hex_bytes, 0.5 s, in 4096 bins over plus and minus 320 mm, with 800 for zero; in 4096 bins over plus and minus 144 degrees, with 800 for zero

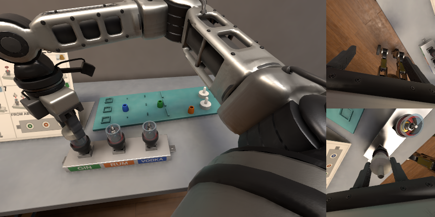R -224 270 235, 0 100 0, 85 0 -53, 44. L -473 105 10, 0 100 0, 68 0 74, 110. Base. Head -47 41. Camera 1283, 0 65 76, 100 0 0

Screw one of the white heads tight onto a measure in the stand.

80080180680080247B73E800800800800800800000800800800800800
